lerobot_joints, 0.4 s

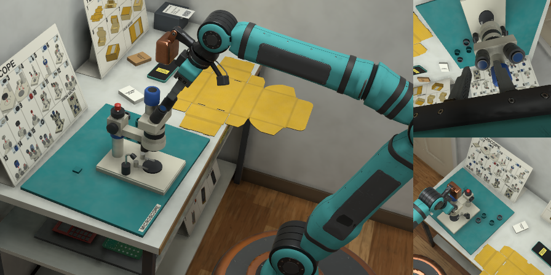R joints 10 -26 112 -1 69 3, 470 -75 295, 41 -9 -91, 21 98 0, 41. Camera 249 1182 1158, 8 -78 -62, -98 -18 10
{"j1.pos": 9.8, "j2.pos": -26.3, "j3.pos": 112.2, "j4.pos": -1.1, "j5.pos": 69.1, "j6.pos": 2.7, "grip.pos": 37}

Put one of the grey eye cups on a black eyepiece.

{"j1.pos": 21.0, "j2.pos": -20.8, "j3.pos": 106.8, "j4.pos": 3.0, "j5.pos": 76.6, "j6.pos": -9.3, "grip.pos": 37}
